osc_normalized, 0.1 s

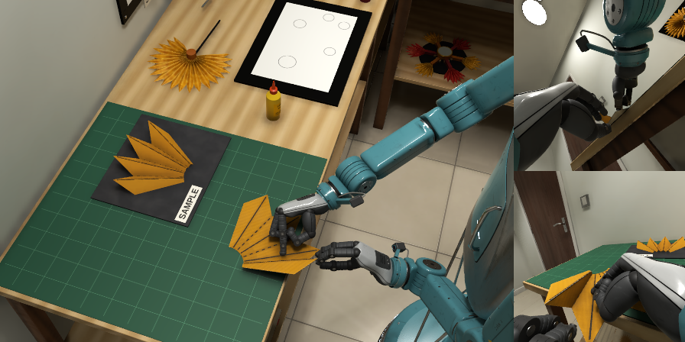R 495 94 10, 3 82 -57, 97 11 22, 0, tips 21 44 80, 17 47 124, 6 43 74. L 408 89 3, 90 27 -34, -33 -10 -94, 15, tips 15 -32 124, 24 -62 125, 6 -62 125. Base. Camera 316 756 1196, 20 -57 -80, -95 -32 -1

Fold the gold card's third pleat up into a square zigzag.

[0.000, 0.000, 0.000, 0.000, 0.000, 0.000, 1.00, 0.000, 0.000, 0.000, 0.000, 0.000, 0.000, 0.000, 0.000, 0.000, 0.000, 0.000, 0.000, 0.000, 0.000, 0.000, 0.68, 0.000, 0.000, 0.000, 0.000, 0.000, 0.000, 0.000, 0.000, 0.000, 0.000, 0.000, 0.000]
